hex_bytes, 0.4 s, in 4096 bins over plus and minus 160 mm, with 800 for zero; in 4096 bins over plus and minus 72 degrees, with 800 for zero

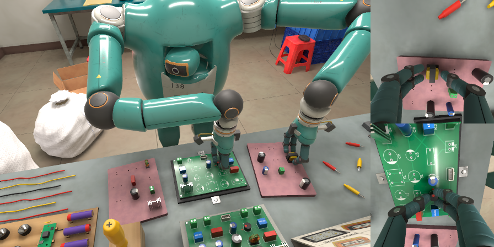R 87 556 430, -1 100 4, -16 -4 99, 5, tips 0 -12 145, 12 10 146, -12 11 146. L 324 558 452, 0 100 0, 0 0 -100, 32, tips 0 25 145, 12 -24 147, -12 -24 147. Base. Camera 594, -3 67 74, 100 4 0

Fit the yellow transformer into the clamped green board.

7EC80A804800800800FFF800800800800800800800800800800800800800800800BE8800800800800800800800800800800800800
